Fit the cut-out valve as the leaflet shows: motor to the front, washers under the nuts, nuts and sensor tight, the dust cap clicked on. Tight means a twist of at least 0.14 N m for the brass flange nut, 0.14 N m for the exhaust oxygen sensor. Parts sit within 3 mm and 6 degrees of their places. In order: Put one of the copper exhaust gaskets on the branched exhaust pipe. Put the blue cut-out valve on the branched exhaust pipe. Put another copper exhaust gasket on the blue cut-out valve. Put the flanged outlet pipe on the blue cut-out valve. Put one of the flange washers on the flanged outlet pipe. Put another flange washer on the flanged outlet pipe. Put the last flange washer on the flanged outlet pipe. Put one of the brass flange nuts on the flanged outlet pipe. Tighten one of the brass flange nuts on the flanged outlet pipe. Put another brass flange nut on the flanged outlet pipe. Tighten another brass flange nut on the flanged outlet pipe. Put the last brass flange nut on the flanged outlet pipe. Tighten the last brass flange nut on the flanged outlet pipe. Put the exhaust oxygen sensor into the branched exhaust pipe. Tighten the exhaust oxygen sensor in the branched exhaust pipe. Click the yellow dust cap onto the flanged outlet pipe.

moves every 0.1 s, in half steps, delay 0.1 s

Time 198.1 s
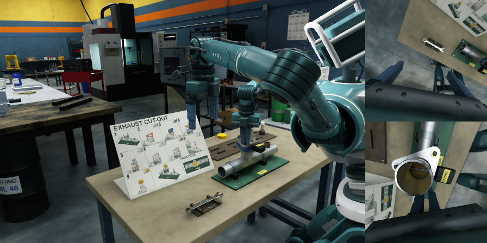C517 R563604508500600499588500452012e613537565 L515559438501600500560500580110e551518373

R500500500500540500500
R500500500500540500500
R500500502500542500500
R500500502500542500500
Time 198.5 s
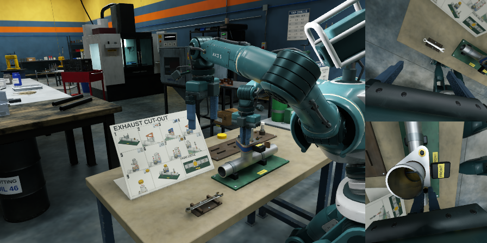C517 R563604508499600500570500429012e613536564 L515559438501600500560500580110e551518373

R500500502500538500500
R500500500500530500500
R500500500500520500500
R500500500500516500500
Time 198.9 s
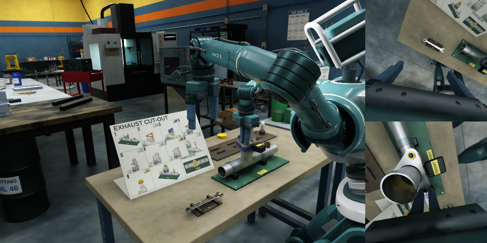C517 R563604508499600500551500414012e613535564 L515559438501600500560500580110e551518373

R500500500500516498500
R500500500500498500500
hold
hold
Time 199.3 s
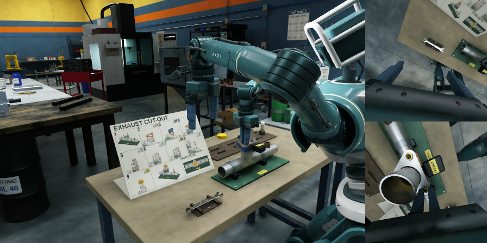C517 R563604508499600500548500412012e613535564 L515559438501600500560500580110e551518373

hold
hold
R500500500500508500500
R500500500500518500500
R500500500500518500500
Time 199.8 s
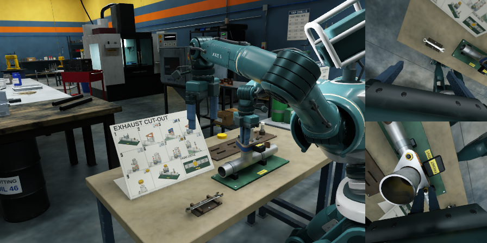C517 R563604508499600500545500411012e613535564 L515559438501600500560500580110e551518373

hold
hold
R500500500500502500510
R500500500500502500506
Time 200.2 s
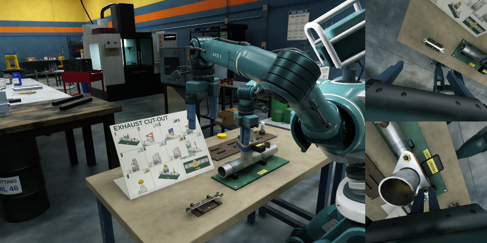C517 R563604508499600500540500409012e613534564 L515559438501600500560500580110e551518373

hold
R500500500
hold
hold
R500484500
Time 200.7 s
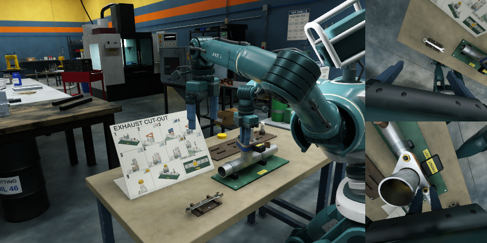C517 R563604508499600500540500408018e613534564 L515559438501600500560500580110e551518373

R500462500
R500436500
R502420504
R511430524
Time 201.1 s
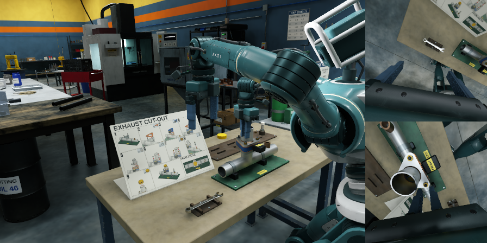C517 R563596508499600500540500408018e614531563 L515559438501600500560500580110e551518373

R518450549500498500504
R528472577
R535488595500498498500
R539498603500496498500e578512554
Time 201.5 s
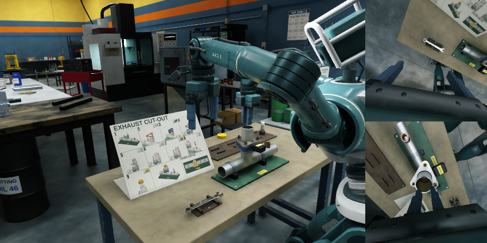C517 R568584521498600500541500409022e623527569 L515559438501600500560499580110e551518373

R539504605e580514550
R539506605500498500500e577520544
R537508605500496500500e575524538
R539510605
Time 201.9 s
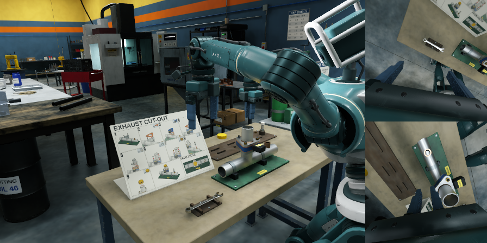C517 R576585543499600499543500410022e640531580 L515559438501600500560499580110e551518373

R537512605500498498500
R539514605502496498500
R537514603502496500500
R539516603
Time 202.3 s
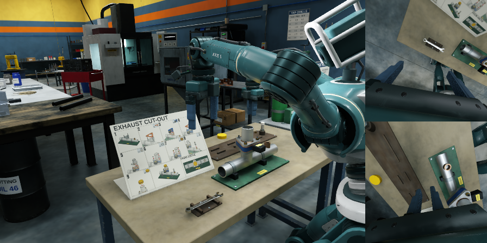C517 R583587563499600499545500411022e655537586 L515559438501600500560499580110e551518373

R537518603500498500500e552516506
R537520603
R537520603502496500500
R539524603
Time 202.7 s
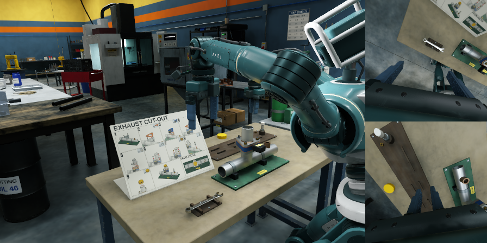C517 R592592588499600499547500412022e667542588 L515559438501600500560499580110e551518373

R537524603500496500500
R537528601
R537530601502498500500
R537534599502498500500
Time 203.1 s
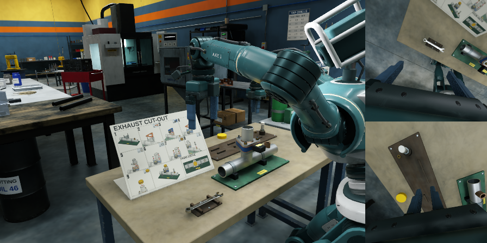C517 R600597610499600499549499413022e672546588 L515559438501600500560500580110e551518373

R535536597500496500500
R535542595e484510502
R533550591502496500500
R528564579
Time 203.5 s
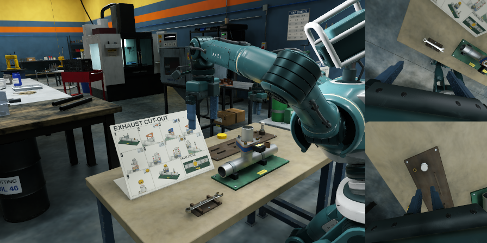C517 R607604629499600498551499414022e671550589 L515559438501600500560500580110e551518373

R522578563502498500500
R511588538502498500500
R500588512
R496566500
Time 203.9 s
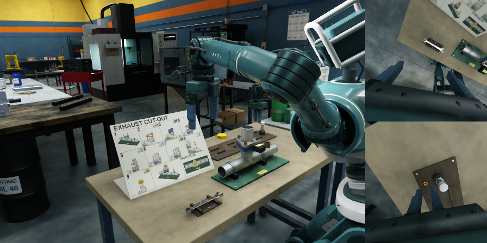C517 R612623643499600499552499415022e665556590 L515559438501600500560500580110e551518373

R496542498
R498520500
R498506500500500500500
hold
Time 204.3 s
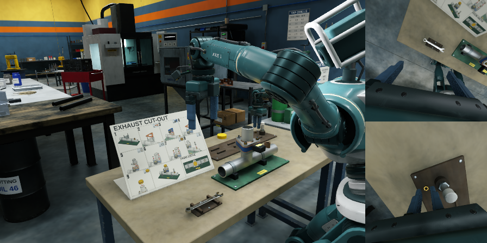C517 R612631643499600499552500415022e664561590 L515559438501600500560500580110e551518373

hold
R500514500500498500500
R500526500502496502500
R498530500
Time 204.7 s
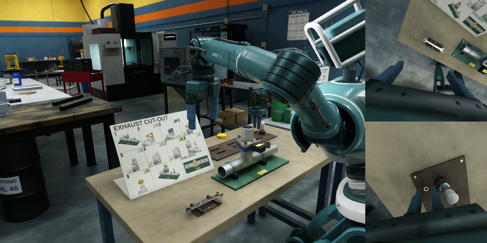C517 R612633643499600499553500415022e663561590 L515559438501600500560500580110e551518373

R500526500
R500524500
R500518500
R498510500
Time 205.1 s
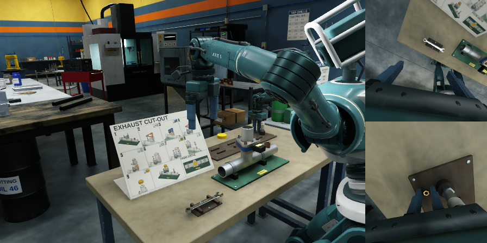C517 R612638643498600500554501416022e663564590 L515559438501600500560500580110e551518373

hold
hold
hold
R500500500500500500488
hold
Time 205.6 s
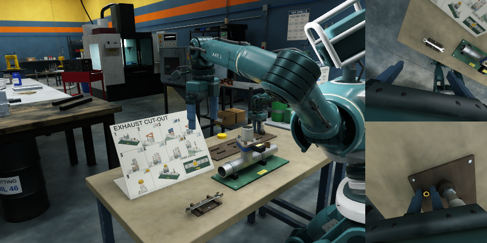C517 R611639643498600500554501416022e662564590 L515559438501600500560500580110e551518373

hold
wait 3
R500490500
R500474500
R500452500
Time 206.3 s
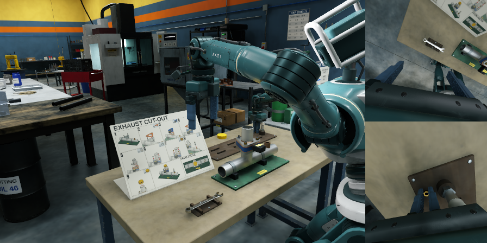C517 R611638643498600500554501416013e662564590 L515559438501600500560500580110e551518373

R502430500500498500500
R500410498500494500500
R496398492500488500500
R485404468500470500500e516456500
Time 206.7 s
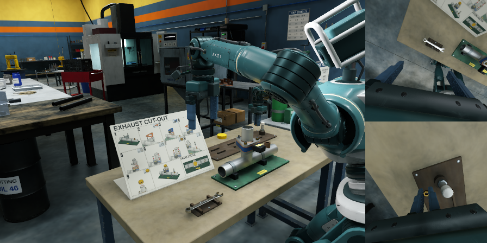C517 R612624642498600500556501417013e665558590 L515559438501600500560500580110e551518373

R474418443498452500500
R466436421498442498500
R459450411498440498500
R455460405500440500500
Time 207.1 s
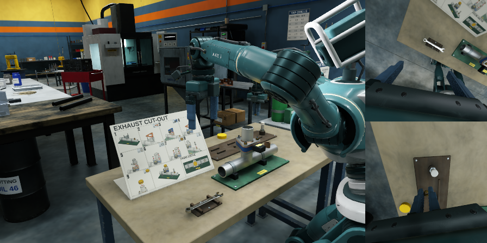C517 R607606632499600500578501438013e670550589 L515559438501600500560500580110e551518373

R455464401500440500500
R455468401498440500500
R453472399498440500500e478482499
R453476399498440500500e474478497
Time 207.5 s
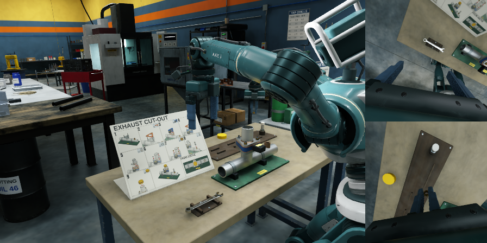C517 R598597611499600500597501478013e670548589 L515559438501600500560500580110e551518373

R453478399498442500500
R453480399498442500500
R453482399498440500500
R453484399500440500500
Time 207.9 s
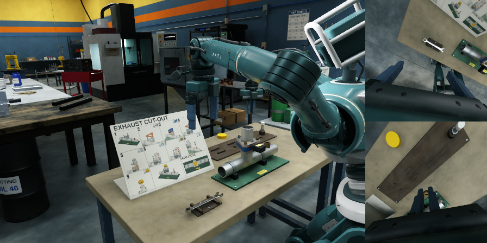C517 R588593589499600500598501522013e663544588 L515559438501600500560500580110e551518373

R453486397500442500500
R453488397498442500500e438482486
R455490399498442500500e433484482
R455492399500440500500e431486478
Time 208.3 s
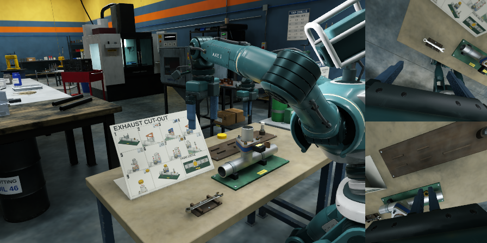C517 R578590567500600500579500562013e650541586 L515559438501600500560500580110e551518373

R453496397500440500500e425490472
R451498397498442502500e423490466
R453504399498444502500
R459512411500448500500
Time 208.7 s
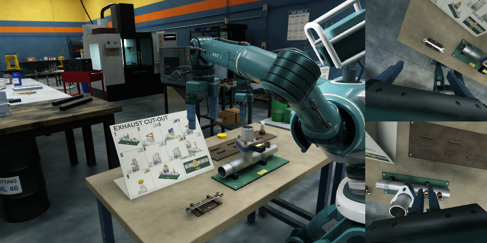C517 R569588548500600500549500587013e634538580 L515559438501600500560500580110e551518373

R468518427500456500500
R481522455498470500500
R491524480498484502500
R496516496
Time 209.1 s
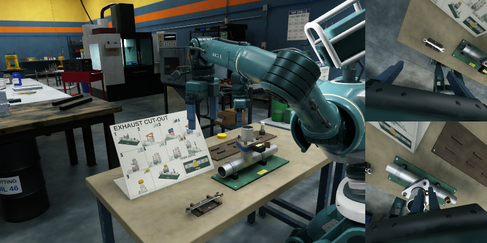C517 R561592529501600500514500599013e622539573 L515559438501600500560500580110e551518373

R500506500
hold
hold
hold
R498504502
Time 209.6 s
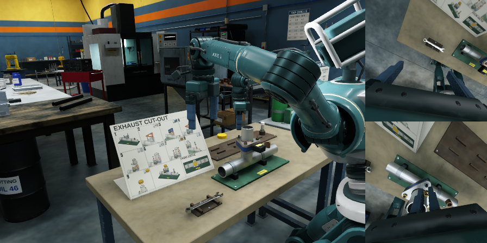C517 R560594529499600499511501599013e622541574 L515559438501600500560500580110e551518373

R496508502502500498500
R496510502
R498510500
R500512500
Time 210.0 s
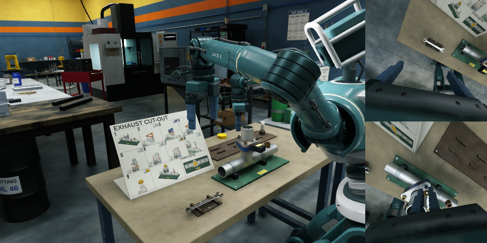C517 R560596529500600500511500599013e621541573 L515559438501600500560500580110e551518373

R500512500
R500510500
R500510500
R500510500
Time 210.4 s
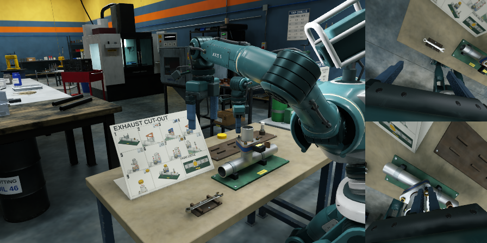C517 R560598529500600500511500599013e621542573 L515559438501600500560500580110e551518373

R500510500
R500512500
R500512500
R500510500
